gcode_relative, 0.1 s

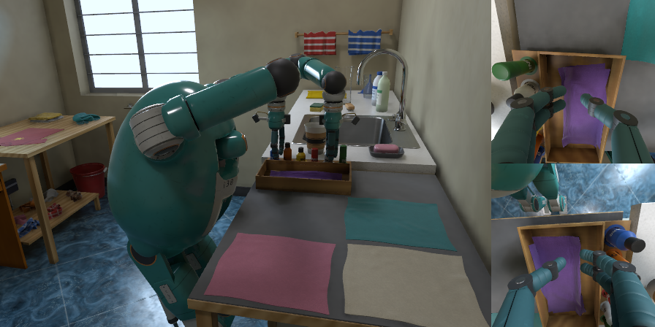R 230 224 98, -1 -1 -100, -5 100 0, 20, tips 0 -19 145, 12 18 146, -12 18 146. L 414 227 101, 1 0 -100, 5 -100 0, 21, tips 0 20 146, 12 -18 147, -12 -18 146. Base. Camera 516 -1000 524, -29 89 -35, 95 30 -4

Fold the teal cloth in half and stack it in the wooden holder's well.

T1 G91 G1 X-0.1 Y-0.1 Z0.9 A0.0 B0.0 C0.0 S19.6
T2 G91 G1 X0.0 Y0.0 Z0.0 A0.0 B0.0 C0.0 S21.0
